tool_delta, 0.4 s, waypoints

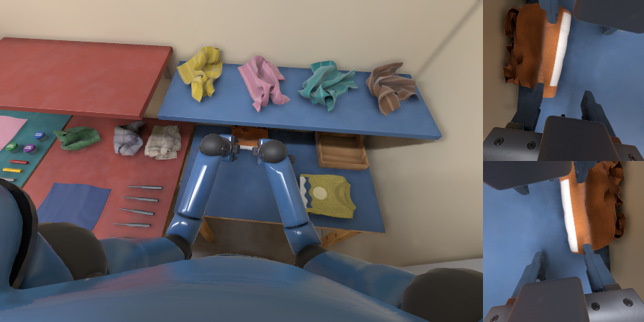R 77 694 459, -9 83 55, 9 -54 84, 57. L -30 694 474, 25 83 51, -8 54 -84, 58. Base. Camera 1561, 0 86 52, 100 0 0

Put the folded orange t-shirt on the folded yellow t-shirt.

R494534536513494502505 L489466536487503496504 B500500500
